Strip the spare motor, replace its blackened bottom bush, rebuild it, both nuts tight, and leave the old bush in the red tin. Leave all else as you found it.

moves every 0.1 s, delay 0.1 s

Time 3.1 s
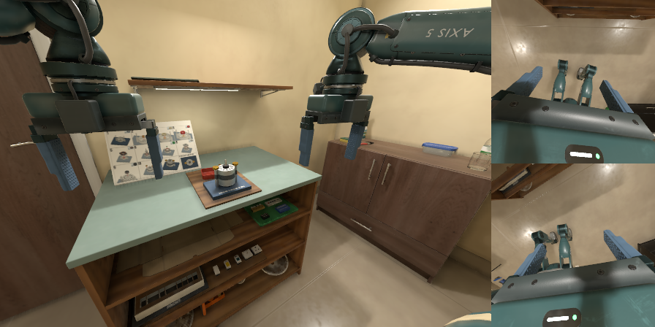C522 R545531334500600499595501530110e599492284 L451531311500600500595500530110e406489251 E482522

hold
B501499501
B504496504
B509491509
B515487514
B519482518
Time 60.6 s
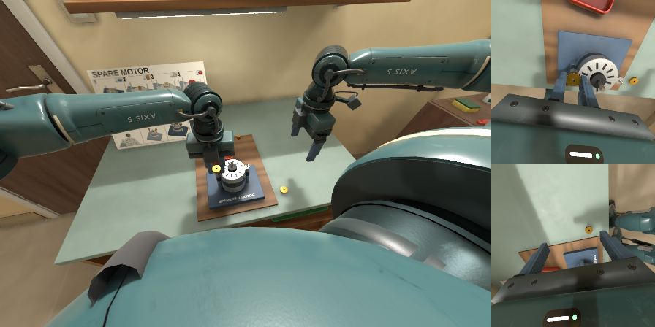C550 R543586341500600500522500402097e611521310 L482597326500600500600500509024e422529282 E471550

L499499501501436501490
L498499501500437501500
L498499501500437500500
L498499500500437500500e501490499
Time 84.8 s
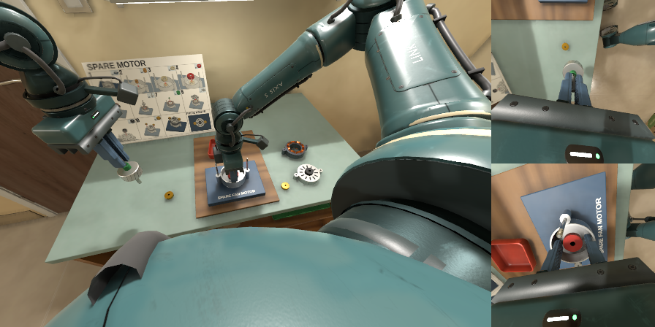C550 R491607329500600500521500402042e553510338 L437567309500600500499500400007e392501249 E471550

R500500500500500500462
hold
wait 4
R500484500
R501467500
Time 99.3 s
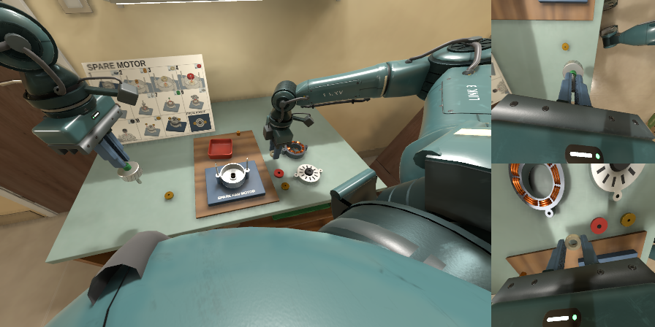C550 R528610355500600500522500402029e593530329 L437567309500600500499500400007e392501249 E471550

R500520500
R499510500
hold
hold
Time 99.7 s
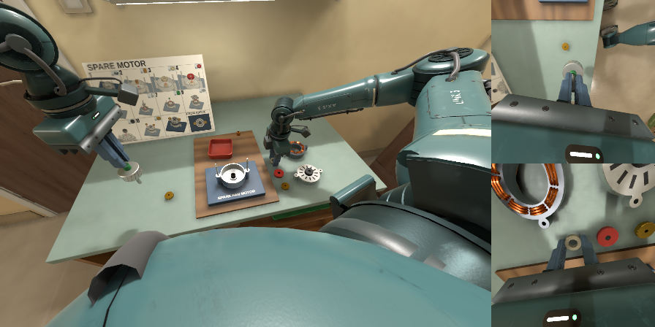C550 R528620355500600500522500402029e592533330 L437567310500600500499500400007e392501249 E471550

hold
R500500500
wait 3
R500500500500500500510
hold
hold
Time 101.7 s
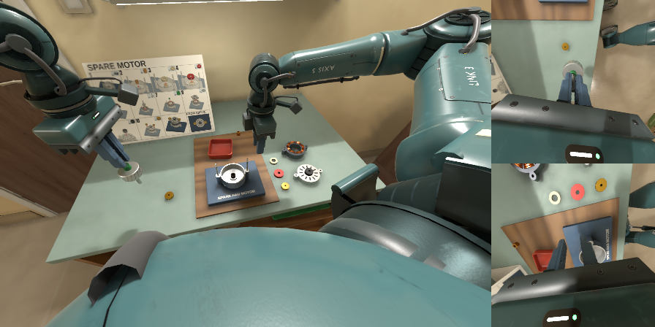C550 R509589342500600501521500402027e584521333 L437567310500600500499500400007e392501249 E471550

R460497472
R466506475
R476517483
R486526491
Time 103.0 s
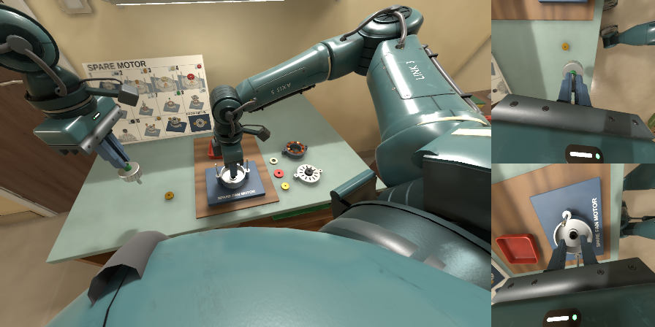C550 R492600329500600500521500402027e562521341 L437567309500600500499500400007e392501249 E471550

R499520499
R500517500
R500510500
hold
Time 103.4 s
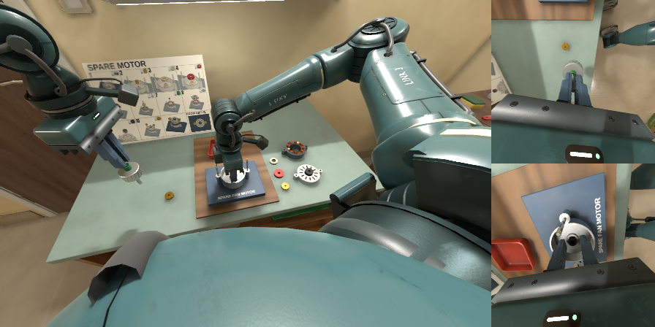C550 R492607329501600500521500402027e560525342 L437567309500600500499500400007e392501249 E471550

hold
R500500500500500500473
hold
hold
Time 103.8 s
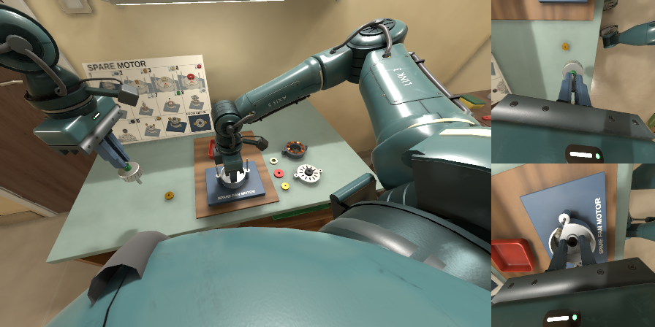C550 R492608329500600500521500402019e560525342 L437567309500600500499500400007e392501249 E471550

hold
hold
hold
R501484500
R501468500
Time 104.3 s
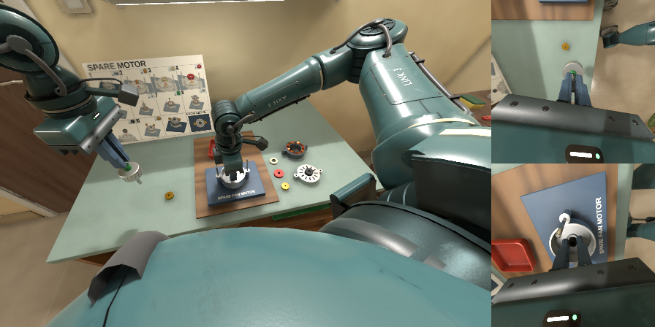C550 R492607329500600500521500402015e560525342 L437567309500600500499500400007e392501249 E471550

R500455500e508477494
R498452503
R493461515
R488476527
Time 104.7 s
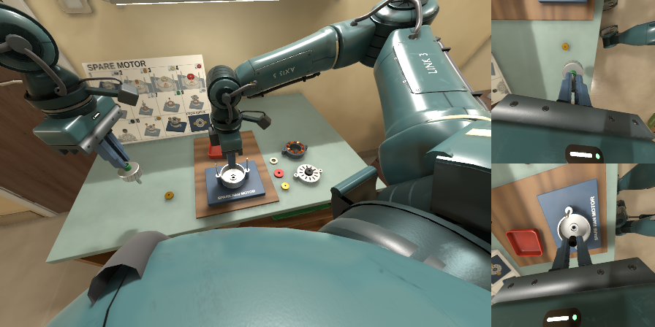C550 R491591330500600500521500402015e563517340 L437567309500600500499500400007e392501249 E471550

R482491539
R478502546
R479515547
R480527544e475513505
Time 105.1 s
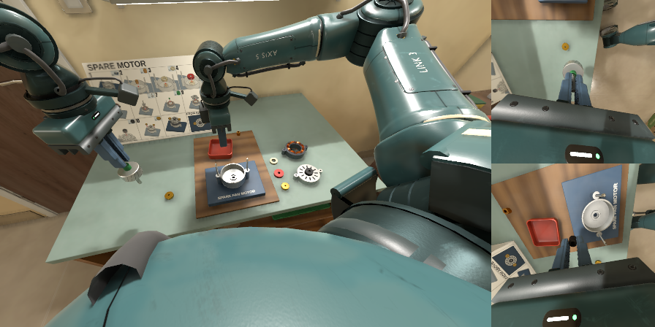C550 R485585344501600500521499402015e558517340 L437567310500600500499500400007e392501249 E471550

R482536539
R483539535
R487536529
R491528522
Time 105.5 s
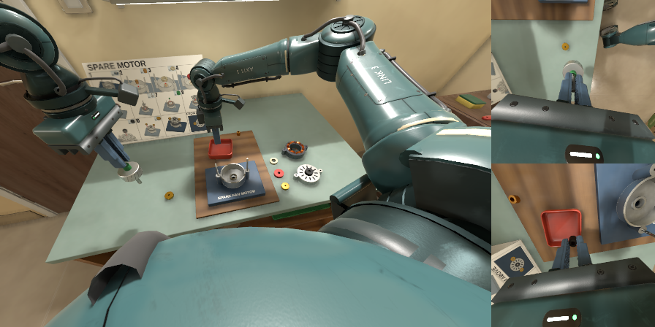C550 R476600363500600499521499402015e547524342 L437567309500600500499500400007e392501249 E471550

R495515512
hold
hold
hold
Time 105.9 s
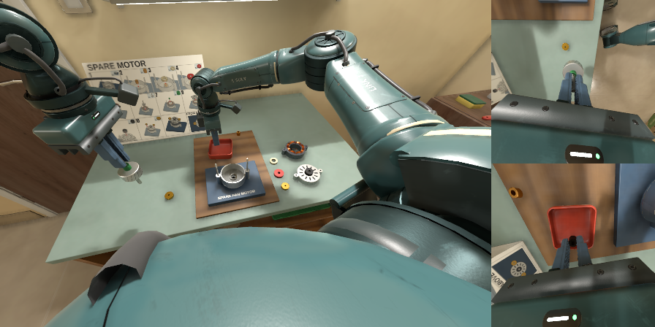C550 R474606367500600500521500402015e542529343 L437567309500600500499500400007e392501249 E471550

R505507500
R509513501
R508518501
R504517500
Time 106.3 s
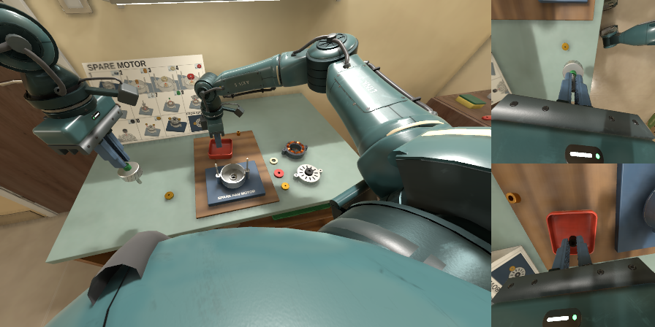C550 R476608367500600500521500402015e544531343 L437567310500600500499500400007e392501249 E471550

R501516499
R500512500
R500507500
hold
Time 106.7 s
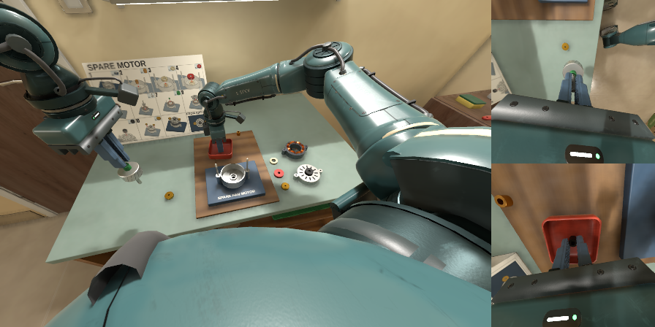C550 R477615367500600500521500402015e543534343 L437567309500600500499500400007e392501249 E471550

hold
R500502500500500500512
hold
hold
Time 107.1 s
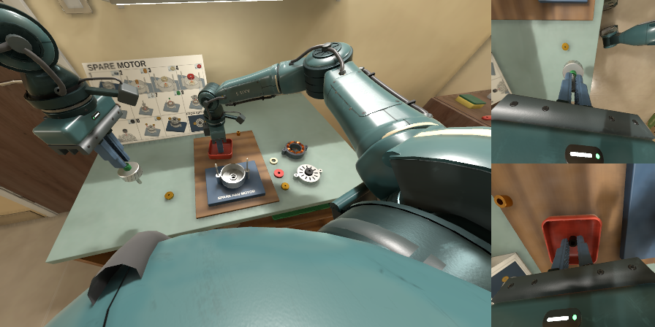C550 R477615367500600501521501402021e543534343 L437567310500600500499500400007e392501249 E471550

hold
R501493501
R502484503
R507480511
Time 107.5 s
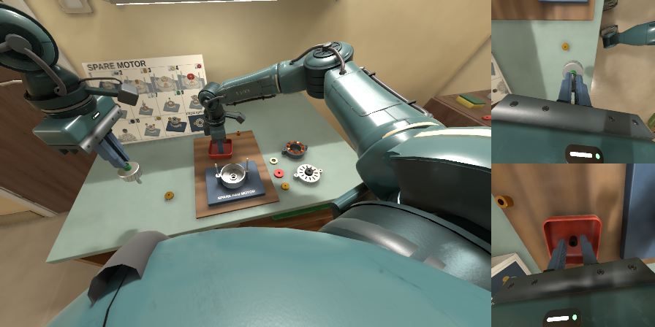C550 R477614367500600501521501402027e543534343 L437567309500600500499500400007e392501249 E471550

R514485521
R521491531
R525497537499500500500
R526500539
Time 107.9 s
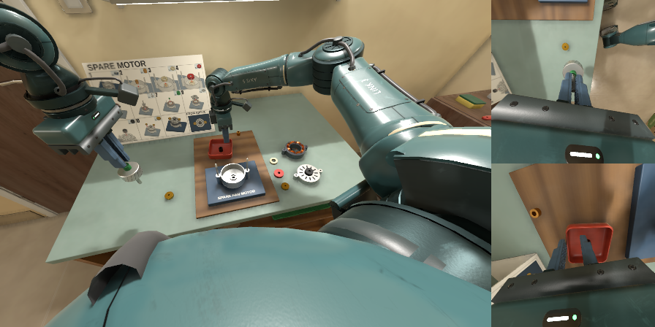C550 R484608377500600500521501402027e547532343 L437567309500600500499500400007e392501249 E471550

R525501536
R519503529
R512508518
R505509508
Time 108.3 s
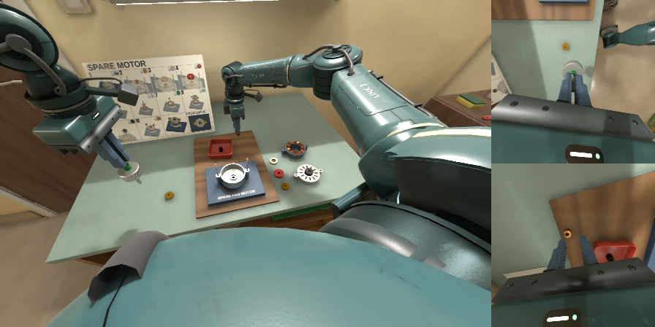C550 R492609390500600500521500402027e548535343 L437567309500600500499500400007e392501249 E471550

hold
hold
hold
hold
hold
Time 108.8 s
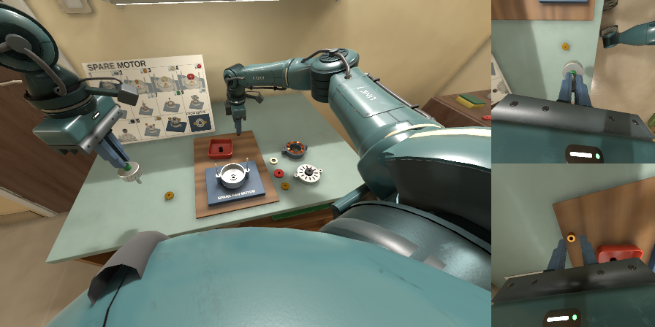C550 R494611392500600500521500402027e547536343 L437567310500600500499500400007e392501249 E471550

R500509502
R500517503
R500515502
hold
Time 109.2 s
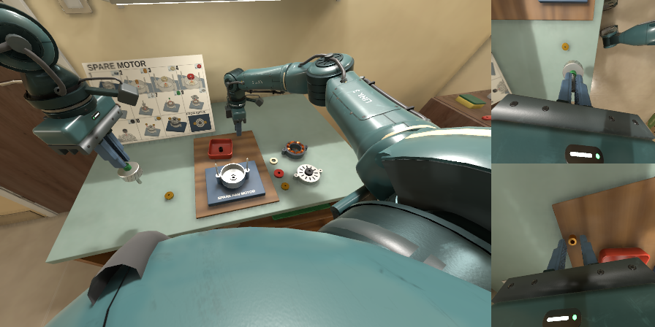C550 R494616393500600500521500402027e546538343 L437567309500600500499500400007e392501249 E471550

hold
R500499500500500500473
hold
hold
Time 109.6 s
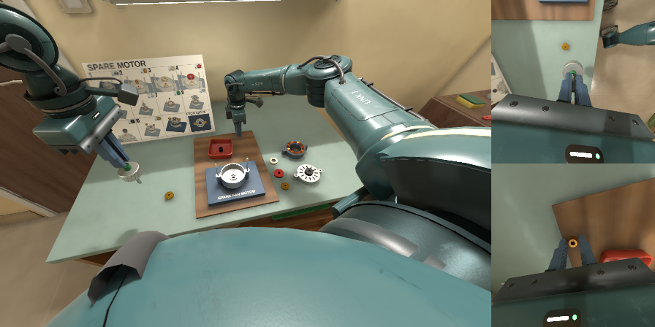C550 R494616393500600500521500402023e546539343 L437567310500600500499500400007e392501249 E471550

hold
hold
hold
R500486498
R500472494
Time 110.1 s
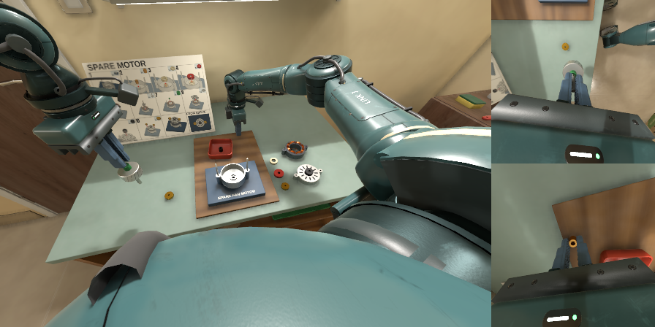C550 R494616393500600500521500402014e546539343 L437567309500600500499500400007e392501249 E471550

R500464482e518472499
R500466468e524472498
R499470458
R499473453
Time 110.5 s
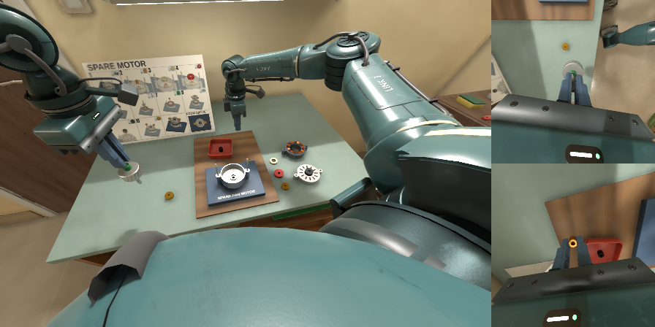C550 R493602384500600501521501402014e553530343 L437567310500600500499500400007e392501249 E471550

R499474451
R499475451
R498477451
R498479450500500500500
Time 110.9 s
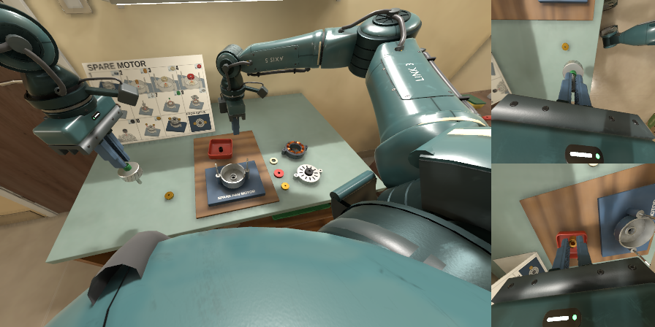C550 R493591364500600500521500402014e562522341 L437567310500600500499500400007e392501249 E471550

R498484448e507486495
R498490447e503488496
R498497448e499492498
R498504452e496496500
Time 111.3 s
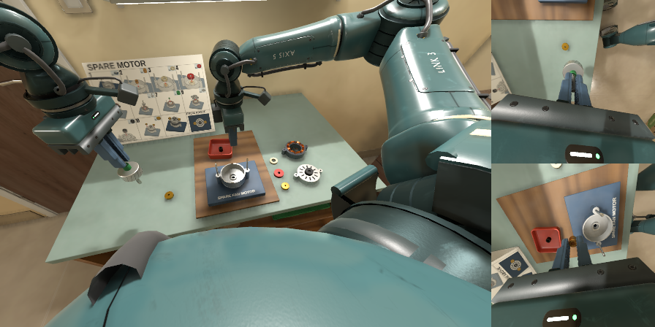C550 R492585342500600501521501402014e566517339 L437567309500600500499500400007e392501249 E471550

R499516465e494502502
R499528480
R500537492
R500539497
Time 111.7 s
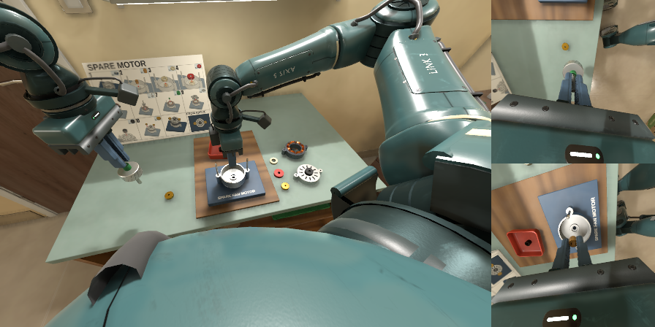C550 R491593330500600500521500402014e563517339 L437567310500600500499500400007e392501249 E471550

R500532500
R499521500
R500510500
R500503500
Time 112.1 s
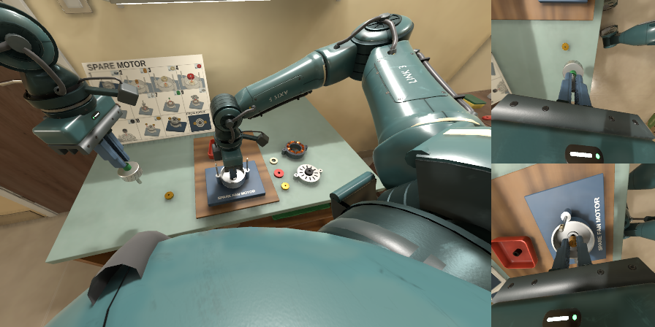C550 R492605329500600500521500402014e561524341 L437567309500600500499500400007e392501249 E471550

hold
R500500500
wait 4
R501500500
R501502500
R500503500
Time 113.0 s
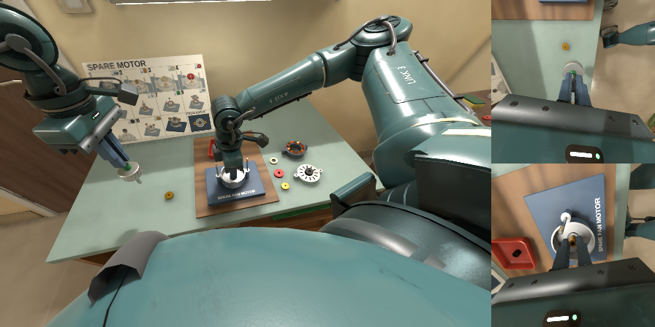C550 R492605329500600500521500402014e561524341 L437567309500600500499500400007e392501249 E471550

R500504500
R500503500
R500503500
R500504500
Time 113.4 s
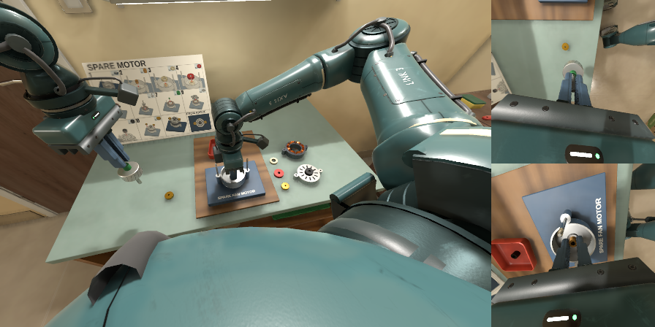C550 R492606329500600500521500402014e561525342 L437567309500600500499500400007e392501249 E471550

R500504500
R500504500
R500500500
hold
hold
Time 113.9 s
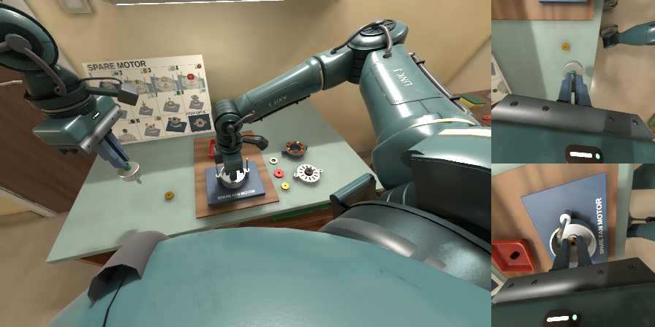C550 R492607329500600500521500402014e560526342 L437567310500600500499500400007e392501249 E471550

hold
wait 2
R500500500500500500514
hold
hold
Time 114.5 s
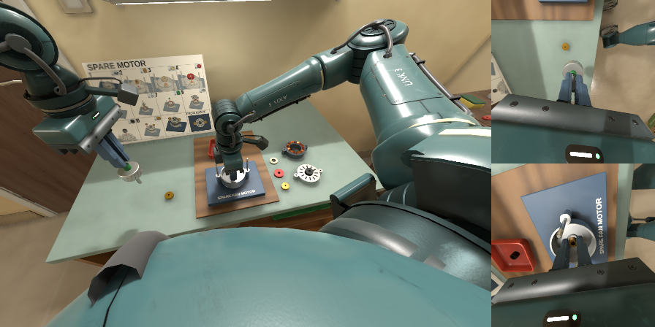C550 R492607329500600500521500402014e561525342 L437567309500600500499500400007e392501249 E471550

hold
R500493500
R500479500
R501465500
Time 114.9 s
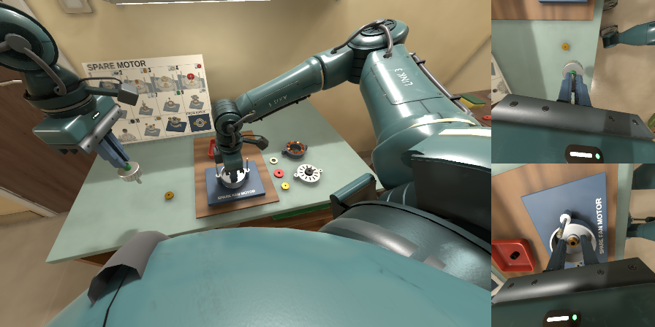C550 R492606329500600500521500402028e561525341 L437567309500600500499500400007e392501249 E471550

R501457500
R506459504
R515471511
R527485518500500500511
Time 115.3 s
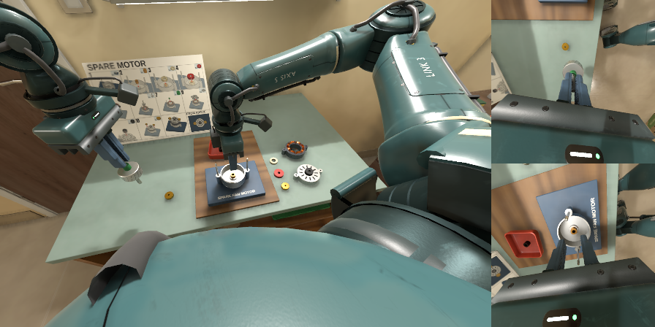C550 R493590330500600500521501402028e565519340 L437567310500600500499500400007e392501249 E471550

R537496526e539504488
R542506530e540509486
R541516529e536514486
R539525527500500499500
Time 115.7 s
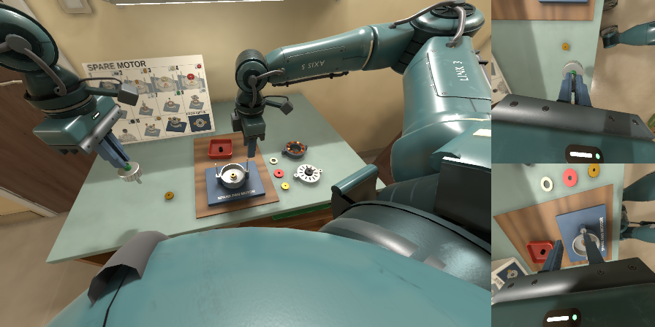C550 R506588340499600500522501402039e580520335 L437567310500600500499500400007e392501249 E471550

R535532525
R532537523
R530540521
R525539517
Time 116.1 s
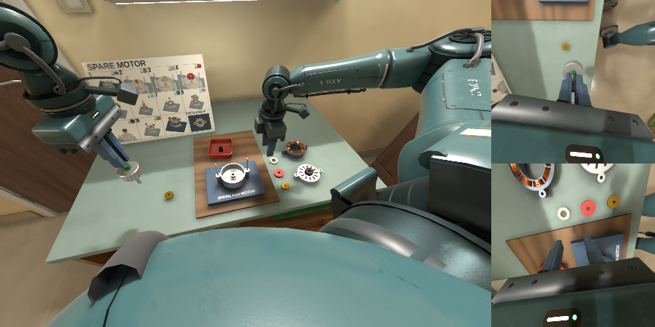C550 R521600350500600500522500402039e591527330 L437567309500600500499500400007e392501249 E471550

R514534510500500500500
R506525504
R501512501
hold
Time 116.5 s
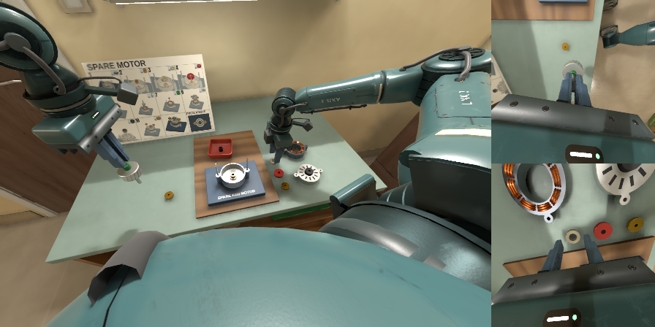C550 R528614355500600500521500402039e593533329 L437567309500600500499500400007e392501249 E471550

hold
hold
hold
R500509500e495499503
R500516500
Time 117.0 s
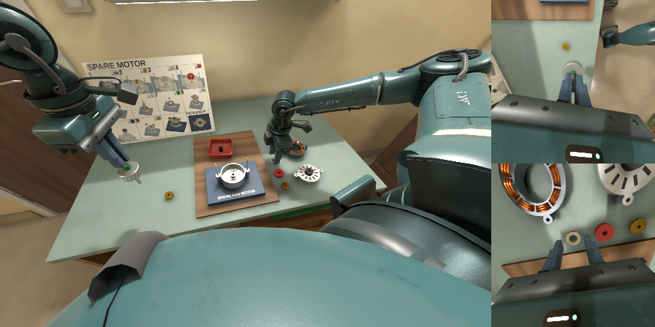C550 R528615355500600500521500402039e593533329 L437567309500600500499500400007e392501249 E471550

R500513500
R500505499
hold
R500500499500500500460
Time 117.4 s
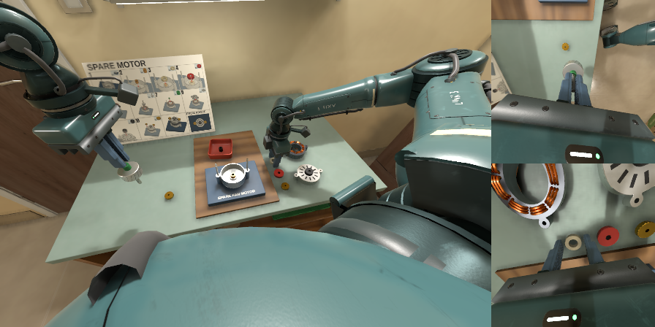C550 R528620355500600500521500402039e592533330 L437567309500600500499500400007e392501249 E471550

R500500500
hold
hold
hold
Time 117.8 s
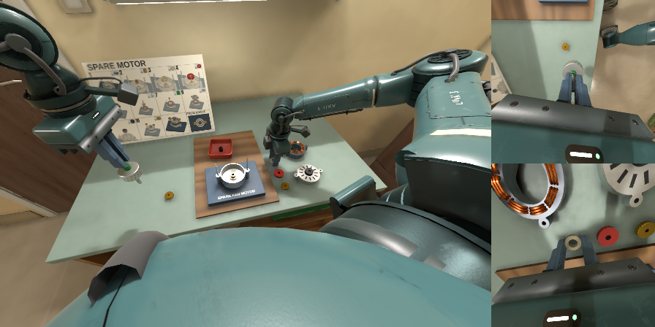C550 R528620355500600500521500402029e592533330 L437567309500600500499500400007e392501249 E471550

hold
R500484499
R497467498
R489456492
R480453486
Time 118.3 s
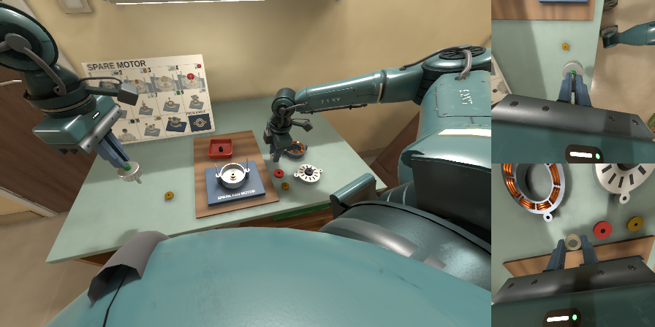C550 R527611355500600501521501402029e593532329 L437567310500600500499500400007e392501249 E471550

R472455480
R467458477e479479510
R463465474e474477512
R459472471
